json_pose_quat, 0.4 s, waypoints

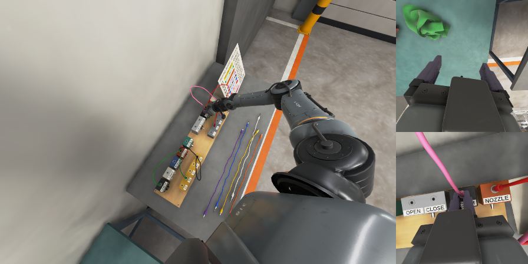R 523 -449 99, 55 16 -82, 28 -96 1, 12. L 166 627 223, 0 0 -100, 0 -100 0, 94. Base. Head -45 68. Camera 200 -40 975, 26 -26 -93, -71 -71 0
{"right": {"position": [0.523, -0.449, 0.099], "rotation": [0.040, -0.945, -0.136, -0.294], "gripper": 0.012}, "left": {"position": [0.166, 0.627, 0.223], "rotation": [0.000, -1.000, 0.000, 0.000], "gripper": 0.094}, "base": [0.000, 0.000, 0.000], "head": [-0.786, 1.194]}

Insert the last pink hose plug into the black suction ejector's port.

{"right": {"position": [0.524, -0.448, 0.098], "rotation": [0.040, -0.945, -0.136, -0.295], "gripper": 0.028}}
